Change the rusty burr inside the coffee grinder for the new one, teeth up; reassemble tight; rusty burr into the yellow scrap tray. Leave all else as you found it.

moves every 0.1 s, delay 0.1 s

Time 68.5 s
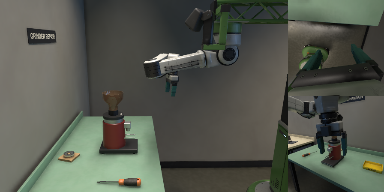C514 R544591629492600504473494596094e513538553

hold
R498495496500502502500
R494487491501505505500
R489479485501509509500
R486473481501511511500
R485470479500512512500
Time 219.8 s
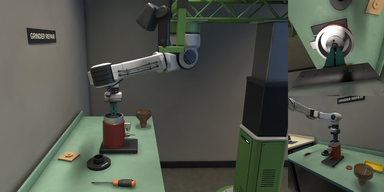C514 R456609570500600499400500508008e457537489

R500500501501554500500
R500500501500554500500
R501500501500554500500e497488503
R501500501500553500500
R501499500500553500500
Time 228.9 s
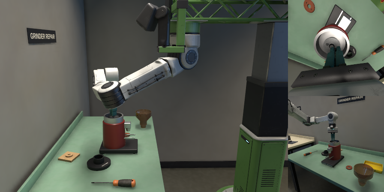C514 R456607562500600500569500428008e467557480

hold
hold
R500501500
R501502500
R501503500
R500503500
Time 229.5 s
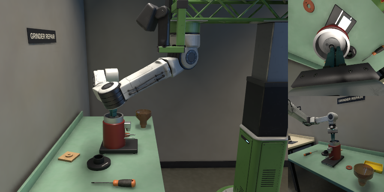C514 R456608562500600500569500428008e467558480

R500503500
R500502500
R500501500
hold
hold
R500501500500522500500
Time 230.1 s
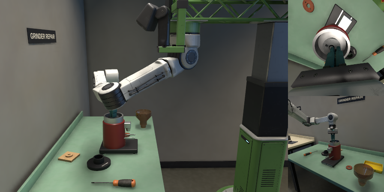C514 R456609562500600500569500428008e468558480

R500501500500544500500e493483498
R500501500500553500500
R500501500500554500500
R500501500500554500500e493481499
R500501500500554500500
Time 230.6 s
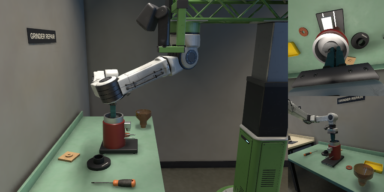C514 R456609562500600500496500400008e465552479

R500500500500554500500
R500500500500553500500e495485500
R500500500500553500500
R500500500500554500500e495484501
R500500500500554500500
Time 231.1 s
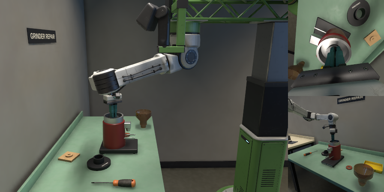C514 R456609561500600500414500449008e462543479

R500500500500553500500
R500500500500553500500e496486503
R500500500500554500500
R500500500500554500500
R500500500500553500500e497488502
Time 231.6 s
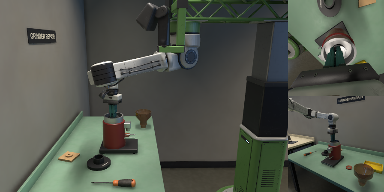C514 R456609561500600500410500544008e460535481

R500500500500553500500
R501500500500553500500
R501500500500554500500e498491502
R501500500500554500500
R501500500500553500500e498490502
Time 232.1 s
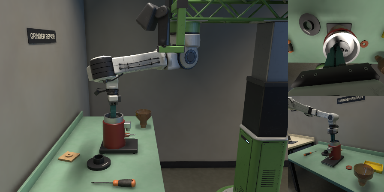C514 R456609562500600500488500599008e459530482

R501500500500550499517
R501500500500532499500
hold
R500500500500502500500
hold
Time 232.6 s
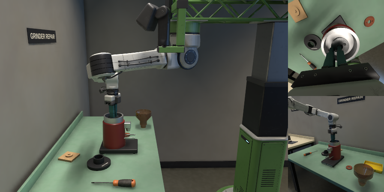C514 R456609562500600500544500590013e458527483

hold
hold
hold
R501489499
R501480498
R501484498e502497494
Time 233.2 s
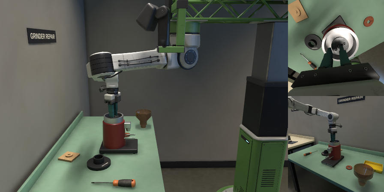C514 R456608561500600500544500590025e458526482

Re503512494
Re503518496
R502495494500495500532e506515489
R506485480500486500500e511503476
R510483466500474500500e517496464
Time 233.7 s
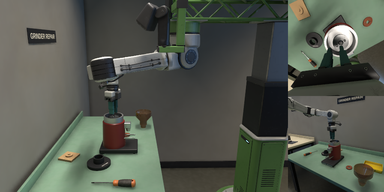C514 R457603560500600500542500591025e460530479

R513490456500461500500e524497457
R515499452500453500500e530502455
R515506452499451500500
R515512453500450500500
R514518455500450500500
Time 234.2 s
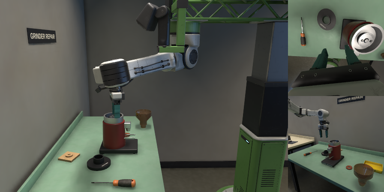C514 R464600535500600500464500593057e474531456

R513523457500450499500
R512528460500450499500e546522470
R512530461499450500500
R512531462499451500500
R512531462499451500500
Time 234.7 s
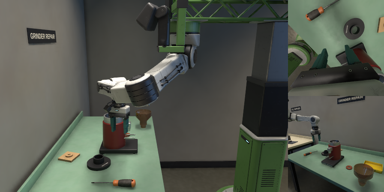C514 R470613515500600500406500535057e499542438

R512531461500450500500
R512531462500450500500
R512532462500450500500
R512531463499451500500
R511530463499453500500
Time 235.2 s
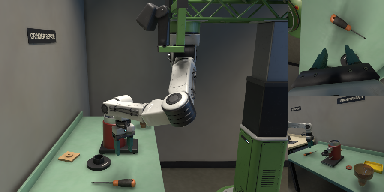C514 R477632492500600500422500438057e530557432

R510527466500457500500
R509523471500463500500
R507519477500469500500
R506515482499476500500
R504510488499484500500
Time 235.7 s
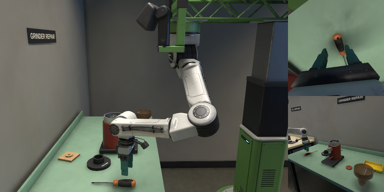C514 R482644477500600500481500402057e552568437

R502504494
hold
hold
hold
R500509500
R500519500
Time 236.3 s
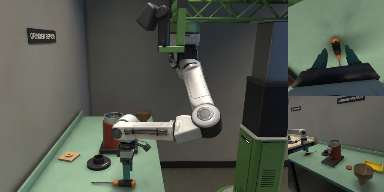C514 R483646474500600500490500400057e555570438

R499524500
R500524500
R500521501
R500516500
R500509500
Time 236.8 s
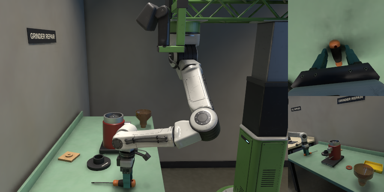C514 R483657474500600500490500401057e555575441

hold
hold
R500499500500500500496
hold
hold
hold
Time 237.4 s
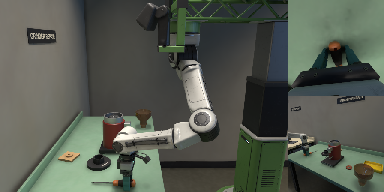C514 R483660474500600500490500401053e554575442

R500500500500500500496
hold
R500500500500500500496
hold
R500499500500500500496
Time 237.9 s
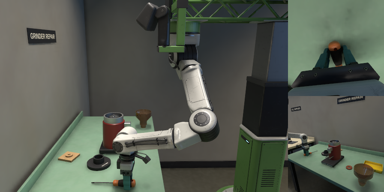C514 R483660474500600500490500401045e554575442

hold
R500500500500500500496
hold
R500500501500500500496
hold
